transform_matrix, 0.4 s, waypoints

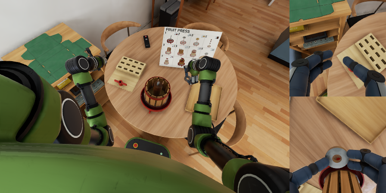R 618 -124 912, 1 0 -100, -81 -59 0, 31, tips 0 -24 129, 12 24 131, -12 24 131. L 486 439 1000, 40 40 -82, 71 -71 0, 20, tips 0 19 146, 12 -19 147, -12 -18 147. Base. Camera 92 18 1619, 41 12 -91, 29 -96 0
right matrix: 0.589 -0.808 0.005 0.618 -0.808 -0.589 0.000 -0.124 0.004 -0.004 -1.000 0.912; gripper: 0.031; thumb: 0.000 -0.024 0.129; index: 0.012 0.024 0.131; middle: -0.012 0.024 0.131
left matrix: 0.581 0.708 0.402 0.486 0.581 -0.707 0.405 0.439 0.571 -0.001 -0.821 1.000; gripper: 0.020; thumb: 0.000 0.019 0.146; index: 0.012 -0.019 0.147; middle: -0.012 -0.018 0.147
base: 0.000 0.000 0.000

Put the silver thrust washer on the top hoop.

right matrix: 0.791 -0.612 -0.003 0.535 -0.612 -0.791 0.000 -0.008 -0.002 0.001 -1.000 0.996; gripper: 0.016; thumb: 0.000 -0.016 0.125; index: 0.012 0.018 0.129; middle: -0.012 0.018 0.129
left matrix: 0.581 0.708 0.403 0.486 0.580 -0.707 0.405 0.439 0.571 -0.001 -0.821 0.999; gripper: 0.021; thumb: 0.000 0.019 0.145; index: 0.012 -0.018 0.147; middle: -0.012 -0.018 0.146
